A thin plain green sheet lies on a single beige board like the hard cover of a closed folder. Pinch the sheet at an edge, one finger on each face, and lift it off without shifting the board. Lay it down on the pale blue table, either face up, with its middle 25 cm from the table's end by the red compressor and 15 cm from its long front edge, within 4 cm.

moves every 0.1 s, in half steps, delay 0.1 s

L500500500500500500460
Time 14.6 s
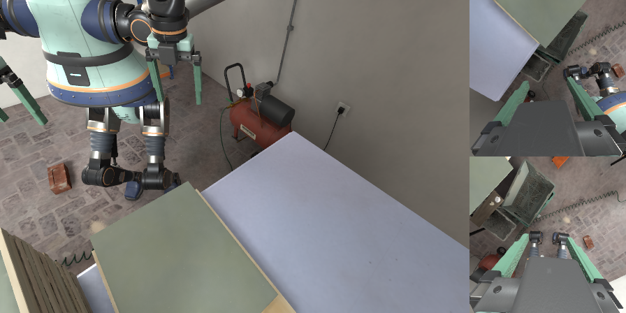C549 R383588350500600500400500505080e317545372 L472581363500600500400500505080e501529428

L507510497496502495500
L521528495492504487500
L533548492487508481500
L541562488480512476500
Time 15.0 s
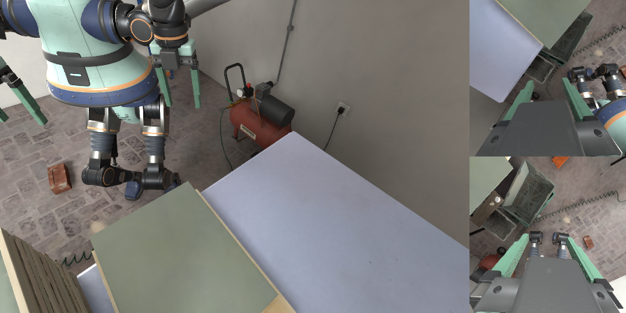C549 R383588350500600500400500505080e317545372 L474584363504600497400505506060e502531429

L538570485479514475500
L532574483477518474500
L520572482477520474500
L508570479478520476500
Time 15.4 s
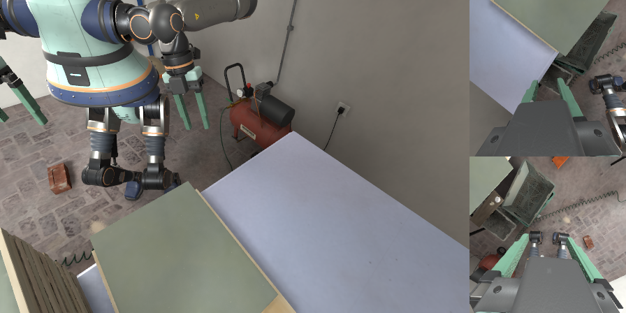C549 R383588350500600500400500505080e317545372 L482600359523595477405527516040e508543432

L498572476476522478500
L486570475478524479500
L472568475479526478500
L461566472480524476500
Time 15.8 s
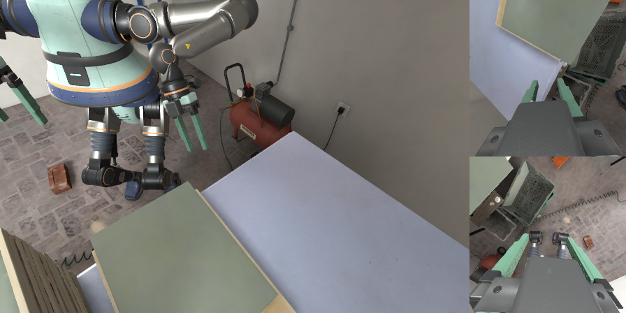C549 R383588350500600500400500505080e317545372 L480616354531585457415545526040e509550432

L457558471480520476500e491682469
L449554471480518473500
L443544469481518469500
L442540471482514467500
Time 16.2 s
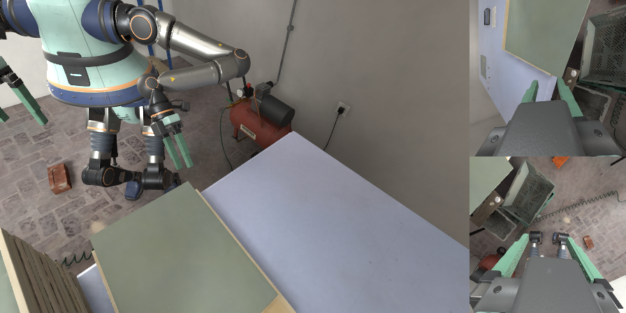C549 R383588350500600500400500505080e317545372 L471627349537573443427561530040e507584425

L445534470480510466500
L447528471480508466500
L449524475483506466500
L450520477483504466500
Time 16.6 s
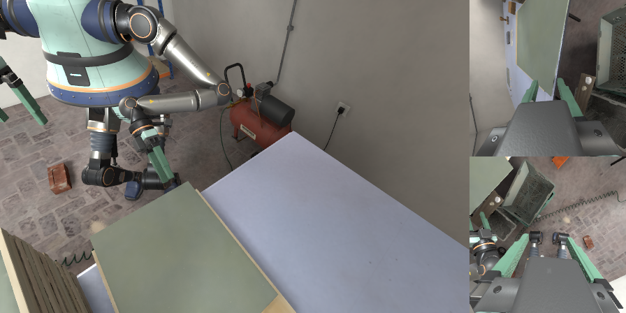C549 R383588350500600500400500505080e317545372 L458635343548554431447581526040e493608418

L455516477481504464500
L458514477483502466500e439546486
L458512477483500466500e432550498
L461510482483500466500e434548509
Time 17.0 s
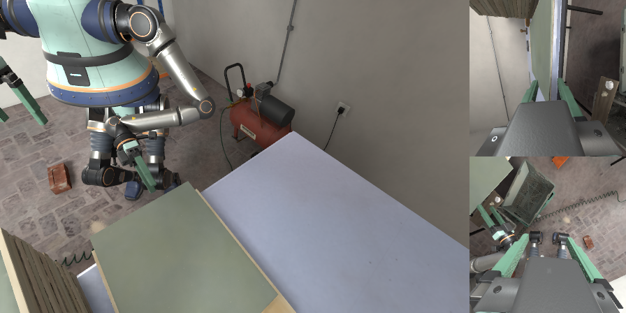C549 R383588350500600500400500505080e317545372 L447639338559527424474595514040e479620412

L466508485483500468500e442538512
L472506487487500473500e450530511
L478502489490500480500e461520509
L485502494492500487500e475512507
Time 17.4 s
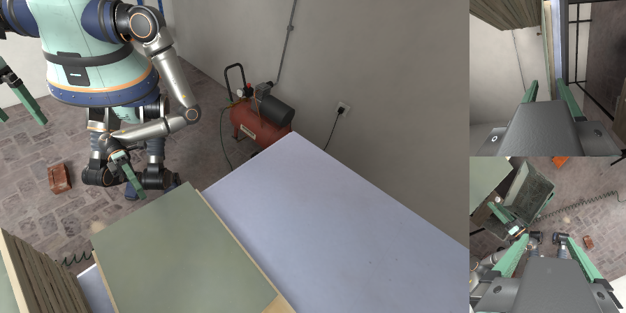C549 R383588350500600500400500505080e317545372 L440641335563505423495600503040e466628414

L492500497496500492500e486506505
hold
L500500500
hold
L500500500500500500482
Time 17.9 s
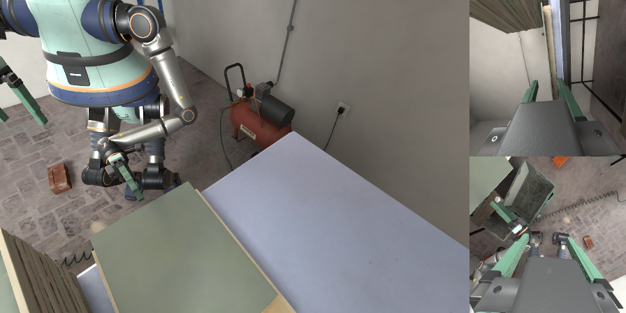C549 R383588350500600500400500505080e317545372 L438641334563500423500600500040e462630415

L511502485
L527506463
L537506448
L537502448
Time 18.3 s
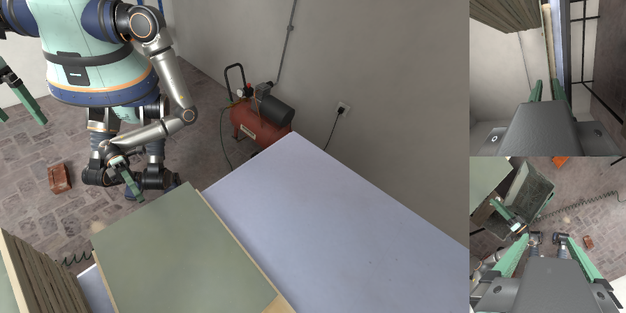C549 R383588350500600500400500505080e317545372 L441641330563500423501600500022e463629414

L532500459
L524500470
L514500483
hold
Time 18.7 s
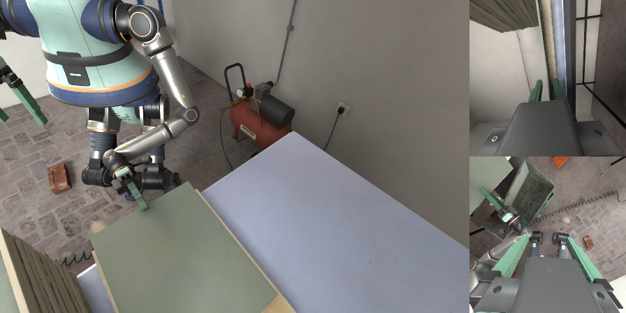C549 R383588350500600500400500505080e317545372 L448642321563500423501600500022e465627411

L500500500
L499500502499500502478
hold
hold
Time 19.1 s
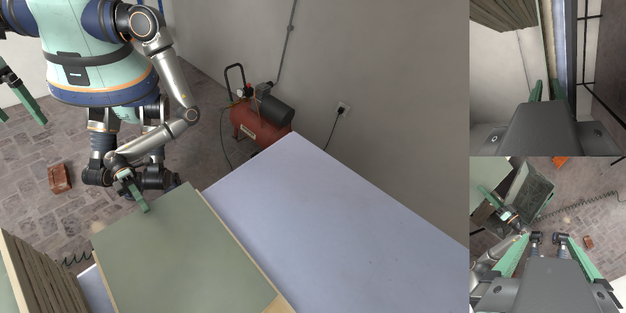C549 R383588350500600500400500505080e317545372 L448642320563500422500600500019e466627410

hold
hold
hold
L500496500
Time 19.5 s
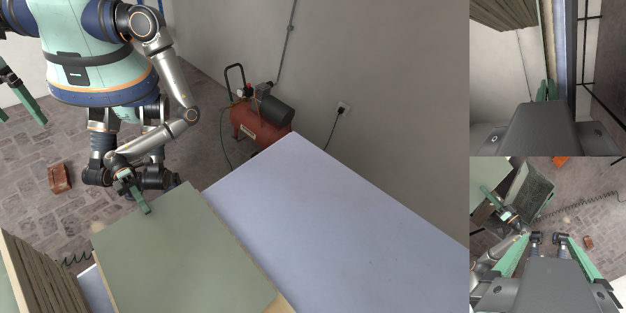C549 R383588350500600500400500505080e317545372 L448642320563500423500600500003e465627411

L498484499
L498470499
L500462500
L500460500
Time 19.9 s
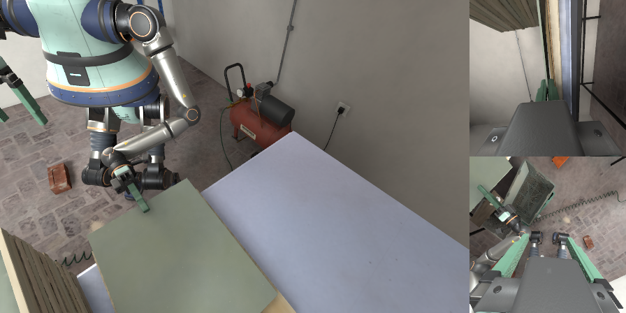C549 R383588350500600500400500505080e317545372 L448638320563502422499600501003e466627410

L501474498
hold
L500498500
hold
hold
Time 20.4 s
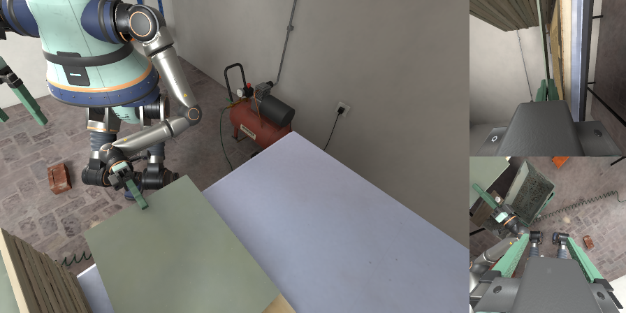C549 R383588350500600500400500505080e317545372 L448634320563501423499600501003e467626410

L502498504497500498500
L516498516
L534498532498500496500
L554496549e560480536
L569498565497500498500
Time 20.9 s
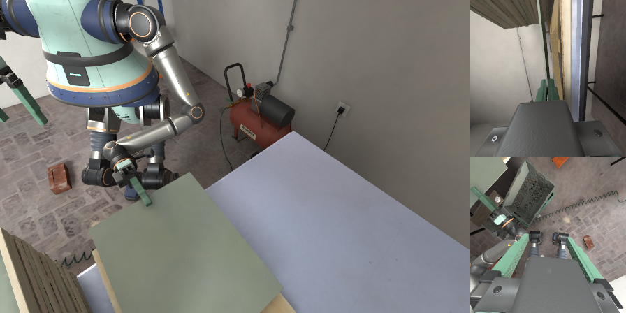C549 R383588350500600500400500505080e317545372 L452634323563501422500600501003e471625413

L575498571
L575496571
L575496571
L575496571
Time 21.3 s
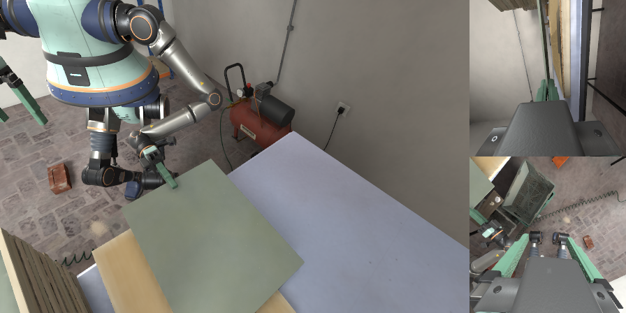C549 R383588350500600500400500505080e317545372 L465634336562501422499600500003e487617424

L575496571
L576496572495498496500
L575496571
L577496571
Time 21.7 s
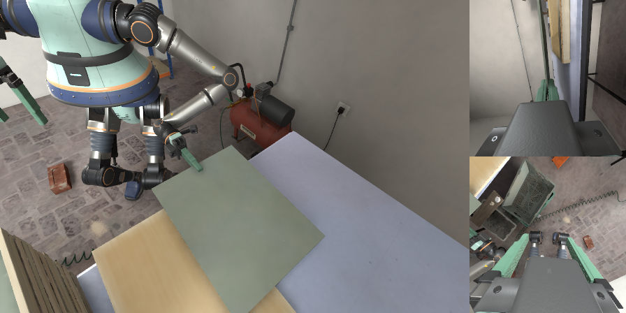C549 R383588350500600500400500505080e317545372 L483634354563500422499600500003e500602434

L574496568
L577496571498500496500
L575498571
L574504568
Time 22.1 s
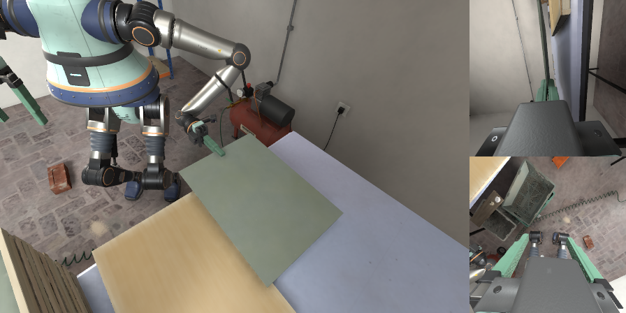C549 R383588350500600500400500505080e317545372 L497634367563500422499600500003e508583436

L567518561
L554530549498498499500
L532542531500498500500
L514546515502498501500
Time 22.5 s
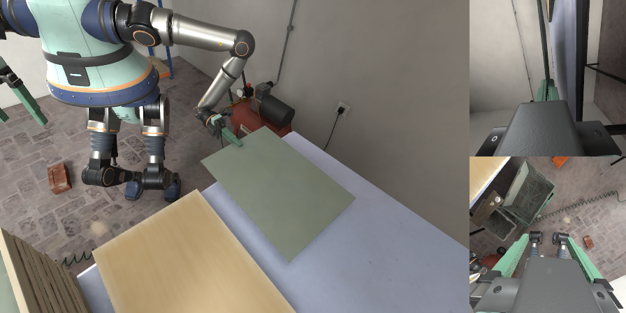C549 R383588350500600500400500505080e317545372 L514638382563501422500600501003e510574435

L504538505
L502524501
L500510500498500499500
hold
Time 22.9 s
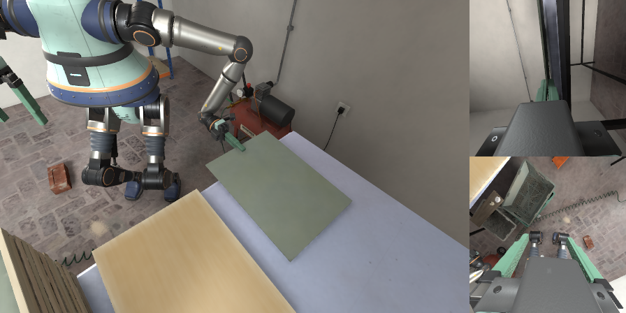C549 R383588350500600500400500505080e317545372 L515646384563502423499600502003e509580438

hold
L500500500502500501518
hold
hold
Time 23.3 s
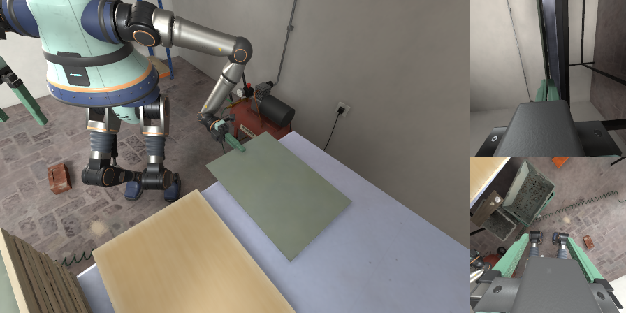C549 R383588350500600500400500505080e317545372 L515647384563503422498600502007e509581438

L500500500501500498500
L498500503501500498540
L484500518500500500540
L469502539500500500540
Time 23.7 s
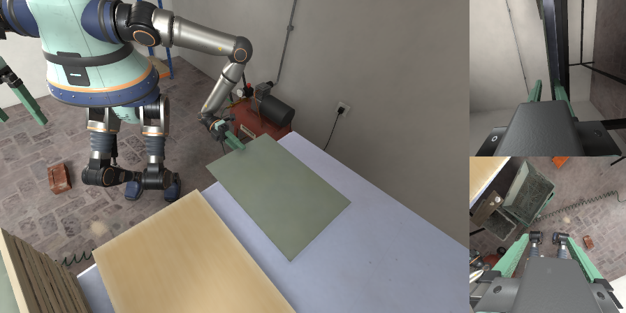C549 R383588350500600500400500505080e317545372 L515646384563503422498600502025e509580438

L455502556500500500540
L448502561500500500533
L456500554
L468500541
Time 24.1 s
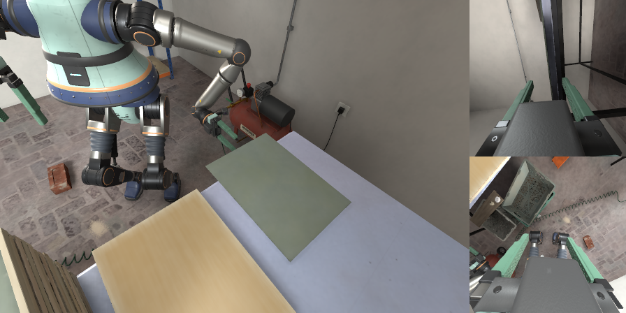C549 R383588350500600500400500505080e317545372 L506647395563503423498600502065e508584442

L482500522
hold
hold
hold
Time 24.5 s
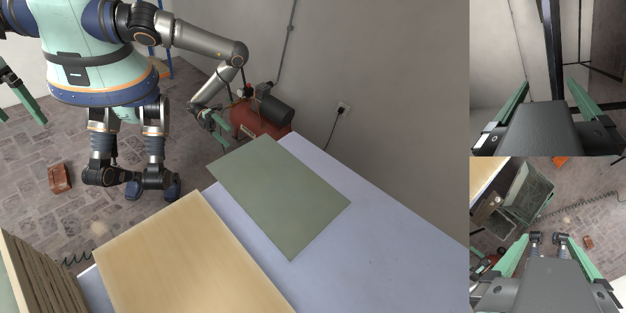C549 R383588350500600500400500505080e317545372 L502646401563503423498600502080e507587445

hold
hold
hold
hold
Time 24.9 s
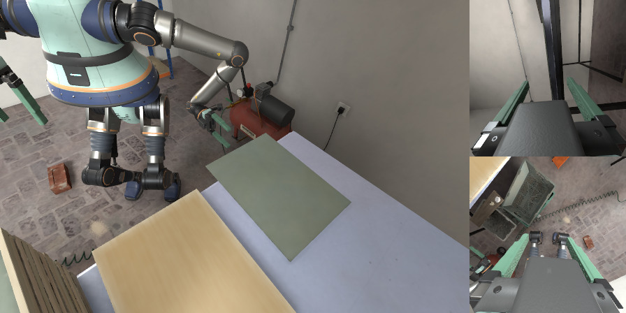C549 R383588350500600500400500505080e317545372 L502646401563503423498600502080e507587445

hold
hold
hold
hold
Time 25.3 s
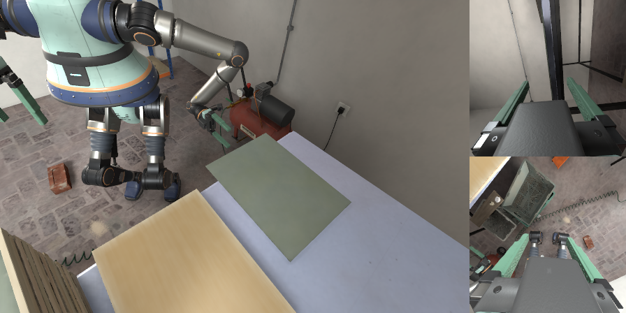C549 R383588350500600500400500505080e317545372 L502646401563503423498600502080e507587445

done
